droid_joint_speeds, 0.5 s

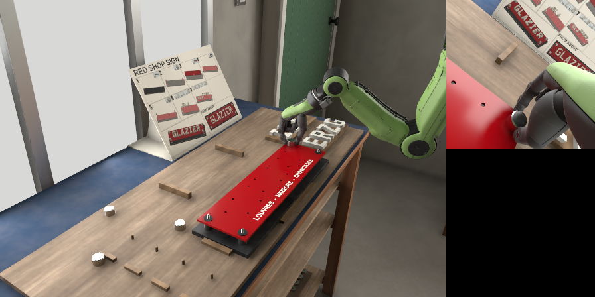R joints 5 9 123 -92 14, 475 -209 65, 0 0 -100, 98 -22 0, 7, tips 7 32 124, 20 63 125, 7 45 70, -10 41 62. Torso joints 739. Base. Camera 408 878 579, 22 -86 -45, -97 -25 1

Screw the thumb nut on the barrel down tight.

[0.00, 0.00, 0.00, 0.00, 0.00, 0.87, -0.025, -0.029, 0.006, 0.013, 0.029, 0.008, 0.000, 0.000, 0.000, 0.000, 0.000, 0.000, 0.000, 0.000, 0.000, 0.000]
